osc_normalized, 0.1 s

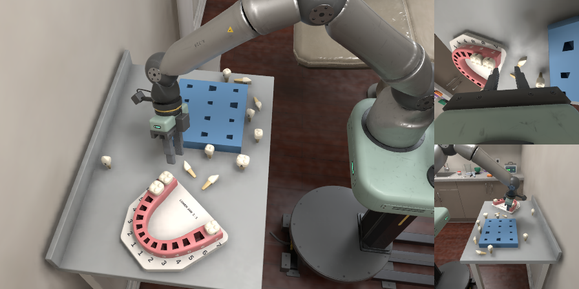R 601 170 83, -13 42 -90, -28 -88 -37, 34. Base. Camera 428 694 904, 7 -57 -82, -99 -13 0

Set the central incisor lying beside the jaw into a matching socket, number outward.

[-0.008, -0.028, -0.024, -0.075, 0.120, -0.140, 0.38, 0.000, 0.000, 0.000]
